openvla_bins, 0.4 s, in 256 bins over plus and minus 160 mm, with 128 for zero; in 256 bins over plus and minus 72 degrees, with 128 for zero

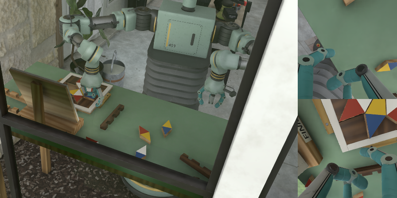R -257 5 1515, -12 80 58, 92 -13 36, 53, tips 0 28 102, 33 19 146, -32 19 147. L 270 31 1520, -12 81 58, -20 55 -81, 54, tips 0 -29 102, 33 -19 146, -33 -19 146. Base. Camera 989, 12 -80 -58

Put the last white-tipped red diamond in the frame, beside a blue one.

141 167 77 120 185 169 95 128 128 128 128 128 128 128 128 128 128 128 128 128 128 128 97 128 128 128 128 128 128 128 128 128 128 128 128
